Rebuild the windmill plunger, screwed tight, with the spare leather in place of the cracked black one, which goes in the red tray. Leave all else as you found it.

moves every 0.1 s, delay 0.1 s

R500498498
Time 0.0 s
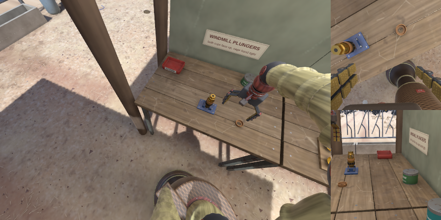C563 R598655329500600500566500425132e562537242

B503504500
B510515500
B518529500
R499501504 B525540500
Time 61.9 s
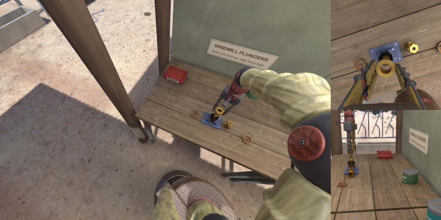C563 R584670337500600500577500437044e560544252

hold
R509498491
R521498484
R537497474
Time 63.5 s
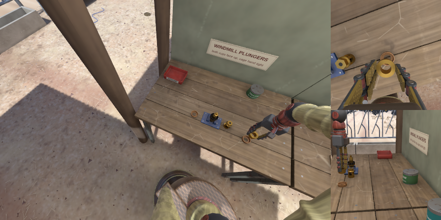C563 R634684305500600500576500435044e581547244

hold
hold
R500498499
hold
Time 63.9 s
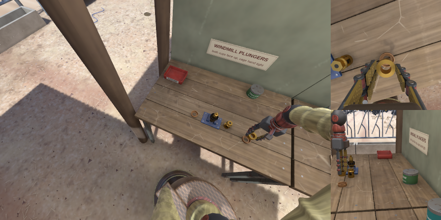C563 R634687305500600500576500435044e582548245

hold
R500508498
R501518497
R501524496
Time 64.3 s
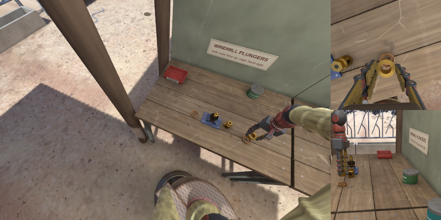C563 R635688305500600500576500435044e583549246

R502521497
R500517497
R499513497
R500509499
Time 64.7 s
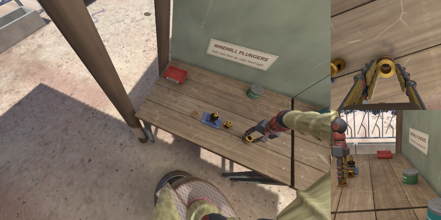C563 R635698304500600500576500435044e586553249

R500508499
R500504499
hold
R500499498500501500500
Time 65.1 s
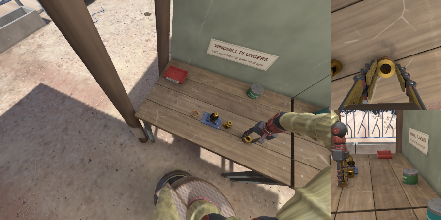C563 R635702304500600500576500435045e588555251

hold
hold
R499499498500500500521
hold
hold
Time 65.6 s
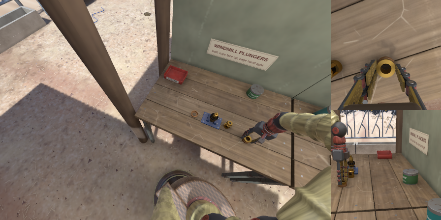C563 R635702304500600500576500435044e588555251

R500499499
hold
hold
hold
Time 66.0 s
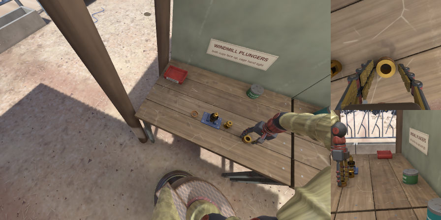C563 R635702304500600500576500435065e588555251

hold
R500492499
R500482499
R500466499
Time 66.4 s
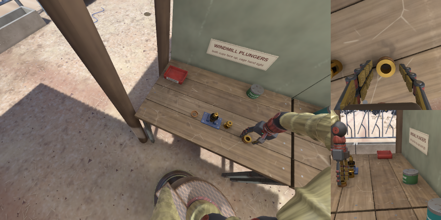C563 R635699304500600500576500435066e587554250

R499452498
R497444501
R491445505
R480456513
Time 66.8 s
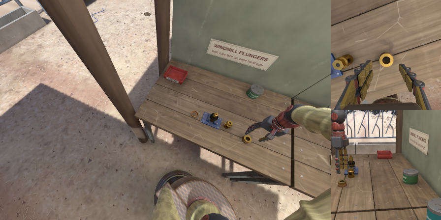C563 R634682304501600500576500435066e581547244

R466473523500499501500
R454488531
R447495535
R446497535500499500500
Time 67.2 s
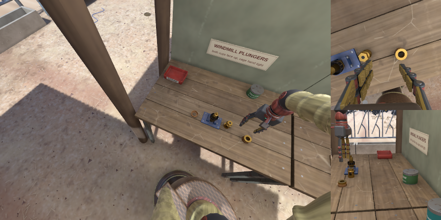C563 R620672314500600500576500435066e573543242

R445498535
R447498534
R450499533501499501500
R456500528
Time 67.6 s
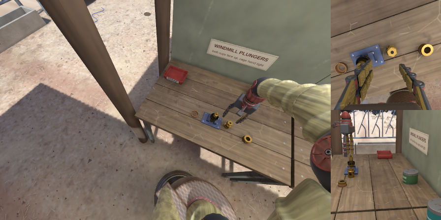C563 R598672328501600500577499436066e565543248

R464503523
R475510516
R487523508
R495532502
